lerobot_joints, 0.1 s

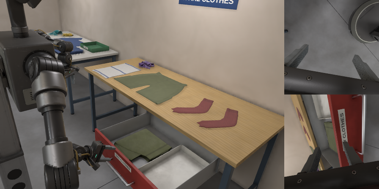R joints -19 51 -69 124 67 -21 -73, 296 -314 205, 87 3 -49, -49 -5 -87, 55. L joints 76 68 -92 129 -82 -14 93, 355 402 308, 0 0 -100, -84 -55 0, 110. Torso joints 853. Base. Camera -121 -1073 968, 56 70 -44, 79 -61 4
{"right_j1.pos": -18.5, "right_j2.pos": 51.2, "right_j3.pos": -69.5, "right_j4.pos": 124.4, "right_j5.pos": 67.5, "right_j6.pos": -21.2, "right_j7.pos": -72.5, "right_grip.pos": 50, "left_j1.pos": 75.9, "left_j2.pos": 67.6, "left_j3.pos": -91.8, "left_j4.pos": 128.7, "left_j5.pos": -81.6, "left_j6.pos": -13.6, "left_j7.pos": 93.2, "left_grip.pos": 100, "t1.pos": 853.5, "forward.pos": 0.0, "left.pos": 0.0, "turn_left.pos": 0.0}

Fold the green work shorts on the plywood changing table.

{"right_j1.pos": -14.6, "right_j2.pos": 56.7, "right_j3.pos": -68.4, "right_j4.pos": 131.8, "right_j5.pos": 62.6, "right_j6.pos": -33.0, "right_j7.pos": -74.7, "right_grip.pos": 55, "left_j1.pos": 75.9, "left_j2.pos": 67.8, "left_j3.pos": -91.8, "left_j4.pos": 128.8, "left_j5.pos": -81.6, "left_j6.pos": -13.6, "left_j7.pos": 93.2, "left_grip.pos": 100, "t1.pos": 853.4, "forward.pos": -0.1, "left.pos": 0.0, "turn_left.pos": 0.0}
